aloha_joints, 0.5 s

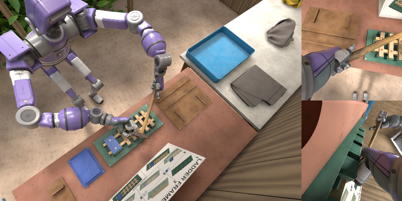R joints 115 35 -101 90 -26 -35 30, 741 -74 855, 96 -22 -14, 23 97 5, 0, tips 17 40 106, 20 51 108, 6 44 66, -10 41 59. L joints 135 38 -101 63 111 -78 57, 625 180 866, -44 -53 -72, -71 -28 64, 0, tips 64 -97 79, 22 -38 63, 6 -41 52, -12 -41 47. Torso joints 271. Base. Camera 902 -226 1770, -23 37 -90, 75 65 8
[2.357, 0.659, -1.770, 1.107, 1.935, -1.357, 0.996, 0.00, 0.064, -0.097, 0.079, 0.022, -0.038, 0.063, 0.006, -0.041, 0.052, -0.012, -0.041, 0.047, 2.008, 0.612, -1.762, 1.573, -0.452, -0.603, 0.529, 0.00, 0.017, 0.040, 0.106, 0.020, 0.051, 0.108, 0.006, 0.044, 0.066, -0.010, 0.041, 0.059, 0.271, 0.000, 0.000, 0.000]

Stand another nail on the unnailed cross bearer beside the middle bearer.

[2.337, 0.711, -1.774, 1.226, 1.904, -1.298, 1.055, 0.00, 0.064, -0.096, 0.079, 0.022, -0.039, 0.058, 0.005, -0.045, 0.052, -0.012, -0.042, 0.046, 2.007, 0.613, -1.763, 1.574, -0.453, -0.603, 0.530, 0.00, 0.018, 0.043, 0.105, 0.020, 0.049, 0.106, 0.006, 0.044, 0.067, -0.010, 0.041, 0.060, 0.271, 0.000, 0.000, 0.000]
